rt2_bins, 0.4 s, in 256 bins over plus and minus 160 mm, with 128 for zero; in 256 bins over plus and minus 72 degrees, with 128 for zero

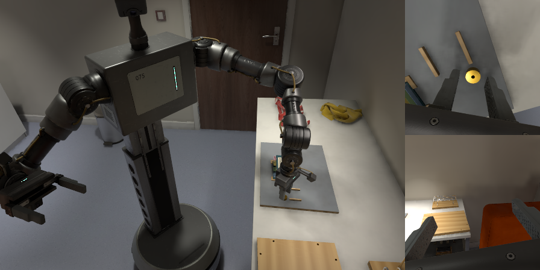R 433 -450 1304, 87 49 -7, 49 -83 27, 110. L 561 255 893, 0 0 -100, 9 -100 0, 38. Base. Camera 974 -445 1778, -64 48 -60, 64 77 -7

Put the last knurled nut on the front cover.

0 128 128 128 128 128 128 0 128 128 118 128 128 128 168 128 128 128
